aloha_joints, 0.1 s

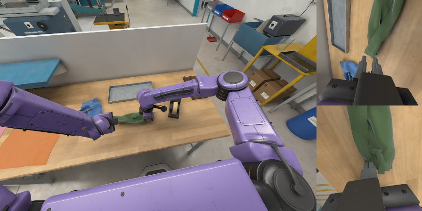R joints 94 20 72 102 -64 -86 22, 434 -10 38, 0 0 -100, 99 -11 0, 2. L joints 150 10 15 142 -135 -36 65, 435 189 86, 57 0 -82, -82 -1 -57, 18. Torso joints 758. Base. Head -10 55. Camera 121 -12 623, 56 -10 -82, -17 -98 0
[2.621, 0.173, 0.258, 2.473, -2.351, -0.623, 1.131, 0.19, 1.648, 0.353, 1.249, 1.772, -1.122, -1.507, 0.383, 0.02, 0.758, 0.000, 0.000, 0.000, -0.173, 0.960]

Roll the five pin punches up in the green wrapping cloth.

[2.610, 0.174, 0.258, 2.470, -2.356, -0.630, 1.137, 0.19, 1.652, 0.354, 1.295, 1.727, -1.063, -1.569, 0.322, 0.01, 0.760, 0.000, 0.000, 0.000, -0.173, 0.960]
